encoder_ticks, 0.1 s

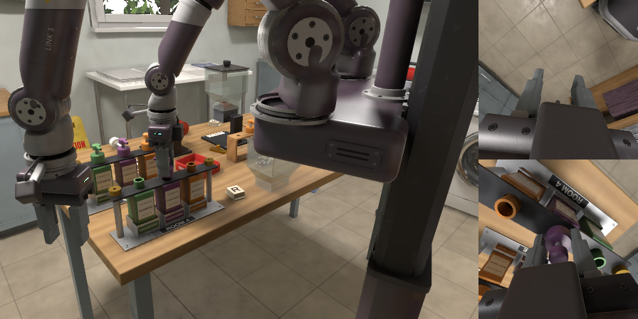R joints -38 48 28 75 0 29 -167, 409 83 151, 0 0 -100, -42 91 0, 35. L joints 35 33 39 90 1 18 -101, 364 399 164, 1 0 -100, -91 -41 -1, 41. Torso joints 883. Base. Camera -103 690 521, 41 -82 -40, -88 -46 3
1618,2596,2370,2898,2050,2378,144,35,2443,2425,2491,3070,2057,2248,897,41,883,0,0,2048

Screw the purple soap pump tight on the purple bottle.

1618,2592,2375,2903,2048,2367,208,30,2442,2425,2490,3070,2057,2249,898,41,883,0,0,2048
